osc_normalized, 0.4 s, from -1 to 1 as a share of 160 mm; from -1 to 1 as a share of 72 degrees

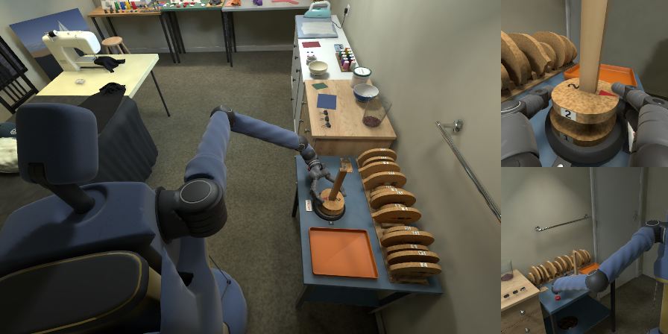R 253 -804 59, -98 -10 -19, -10 99 -1, 103, tips 0 -65 177, 15 57 178, -15 66 178. Base. Camera -281 -339 1060, 63 -9 -77, -20 -98 -5

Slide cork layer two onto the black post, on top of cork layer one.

[0.031, 0.002, 0.003, 0.000, 0.000, 0.000, -0.50, 0.000, -0.063, 0.000, 0.000, 0.064, -0.004, 0.000, 0.078, -0.002, 0.000, 0.000, 0.000]
